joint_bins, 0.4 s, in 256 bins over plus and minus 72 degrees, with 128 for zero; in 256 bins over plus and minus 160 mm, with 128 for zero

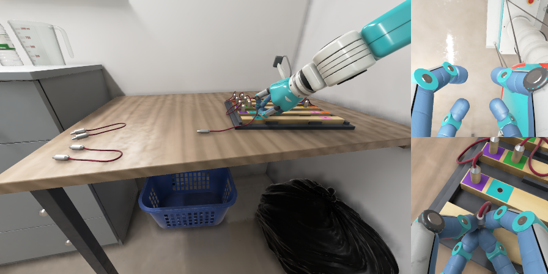R joints 91 74 -114 116 16 -36 -125, 556 -304 60, 75 16 -65, -30 -79 -53, 2, tips 0 -11 120, 14 0 121, 0 4 116, -5 0 117. L joints 150 92 -111 134 -39 93 18, 232 280 309, -17 0 -99, 70 -71 -12, 34, tips 0 24 123, 24 0 123, 0 -24 123, -24 0 123. Torso joints 366. Base. Head -14 29. Camera 166 -23 204, 85 -22 -48, -25 -97 0

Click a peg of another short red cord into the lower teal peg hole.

124 126 129 126 124 128 131 0 128 128 128 128 128 128 128 128 128 128 128 128 128 128 128 128 128 128 128 70 128 128 128 128 128 128 128 128 128 128 128 128 128 128 128 128 128 128
